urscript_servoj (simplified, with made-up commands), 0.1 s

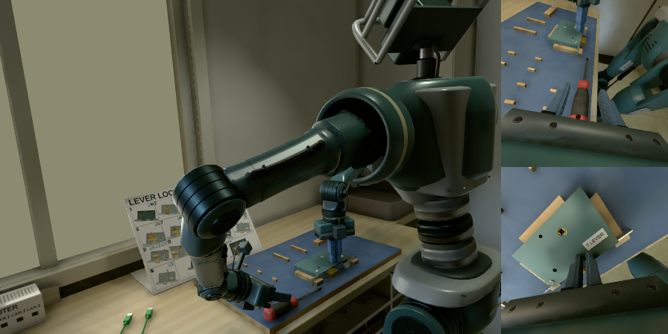R joints 73 18 -112 111 -116 72 -54, 303 -27 55, 0 0 -100, -44 -90 0, 7. L joints 30 81 -83 104 -25 46 -129, 258 255 77, 0 -87 -49, -100 0 0, 50. Torso joints 486. Base. Camera -350 806 550, 76 -62 -19, -64 -77 -7
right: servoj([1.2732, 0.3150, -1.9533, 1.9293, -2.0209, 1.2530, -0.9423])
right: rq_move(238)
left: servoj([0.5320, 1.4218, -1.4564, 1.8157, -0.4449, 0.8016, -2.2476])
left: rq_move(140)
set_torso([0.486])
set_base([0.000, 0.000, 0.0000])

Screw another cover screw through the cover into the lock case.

right: servoj([1.2019, 0.3431, -1.8811, 1.9386, -2.0698, 1.3126, -0.4818])
right: rq_move(255)
left: servoj([0.5323, 1.4233, -1.4561, 1.8170, -0.4448, 0.8017, -2.2476])
